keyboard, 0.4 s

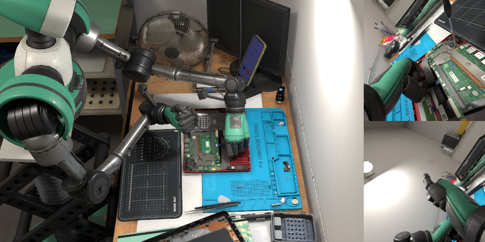R 5 1029 1163, 93 -36 2, -3 -15 -99, 0, tips 54 100 77, 23 46 56, 6 44 53, -13 42 46, -29 41 43. L 86 1236 1175, 0 100 1, 3 -1 100, 1, tips 18 -35 106, 18 -59 108, 7 -43 74, -10 -40 65, -21 -39 59. Base. Camera 1246, -4 68 73, 100 6 0

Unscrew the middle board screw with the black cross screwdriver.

R> a1 f3 w3 q2 L> z2
